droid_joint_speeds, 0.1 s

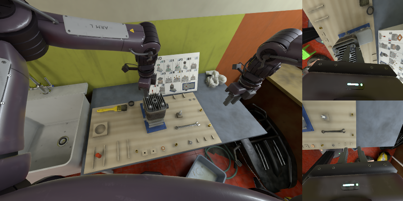R joints 131 57 -137 99 -76 19 109, 482 -361 1052, 0 0 -100, 30 -95 0, 30. L joints 116 12 -118 86 -70 27 65, 518 45 1058, 0 1 -100, 99 -12 0, 16. Torso joints 790. Base. Head 3 52. Camera 132 1 1494, 61 3 -79, 5 -100 0

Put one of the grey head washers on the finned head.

[0.00, 0.00, 0.00, 0.00, 0.00, 0.00, 0.00, 0.73, -0.01, 0.00, 0.00, 0.01, 0.01, -0.01, 0.01, 1.00, 0.000, 0.000, 0.000, 0.00, 0.00, 0.00]
